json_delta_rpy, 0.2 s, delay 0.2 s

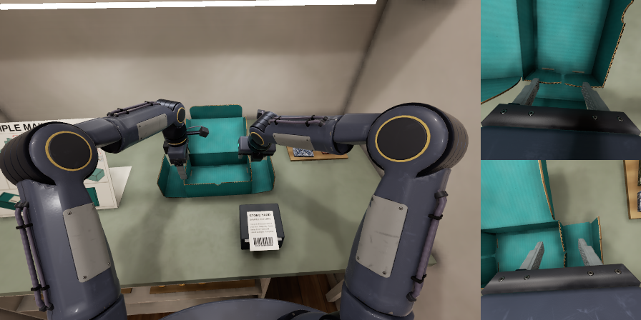R 590 -80 964, 46 10 -88, 1 -99 -11, 64. L 578 155 940, 1 -1 -100, -100 -1 -1, 79. Base. Head -4 46. Camera 52 -6 1505, 69 -5 -72, -7 -100 0

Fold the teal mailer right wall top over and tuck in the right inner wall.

{"right": {"position": {"x": 3.7, "y": -16.0, "z": 2.5}, "rotation": {"roll": 4.3, "pitch": 5.3, "yaw": 1.5}, "grip": 0.98}}
